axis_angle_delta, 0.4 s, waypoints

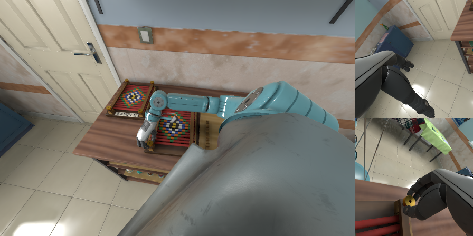R 368 -190 889, 0 0 -100, 8 100 0, 22, tips 15 26 124, 24 64 125, 6 62 126. L 367 336 1105, 0 0 -100, -100 0 0, 96, tips 15 12 123, 21 -106 124, 4 -106 125. Base. Head -52 51. Camera 96 -59 1416, 39 -49 -78, -78 -62 0

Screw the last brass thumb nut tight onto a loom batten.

right position: 0.0 0.0 -0.8; gripper: 0.7; thumb: 0.0 0.7 -0.1; index: -0.1 -0.4 -0.1; middle: 0.0 -0.4 -0.1
base: 0.0 0.0 0.0
head: 0.1 0.0
